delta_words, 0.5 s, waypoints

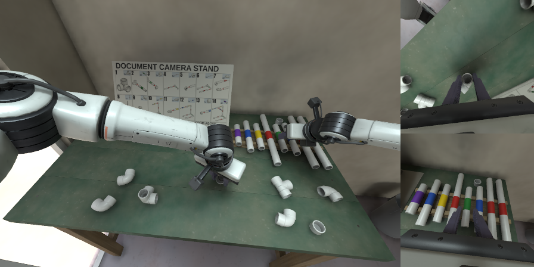R 356 460 460, 6 77 64, 100 0 -9, 36. L 70 488 282, 13 96 23, -85 -1 53, 33. Base. Head -10 44. Camera 537, 0 69 72, 100 0 0

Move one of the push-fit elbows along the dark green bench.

R right 0 L left 1 down 28 near 1 tipnear 1 cw 1 tipleft 1 open 15 B500500500
